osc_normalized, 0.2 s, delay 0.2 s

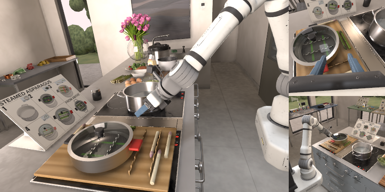R 608 263 1099, 73 -11 -67, -15 -99 0, 59. Base. Camera 339 826 1419, 38 -84 -39, -92 -37 -11

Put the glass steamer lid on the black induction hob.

[0.000, 0.000, 0.000, 0.000, 0.000, 0.000, -0.07, 0.260, -0.006, 0.068]
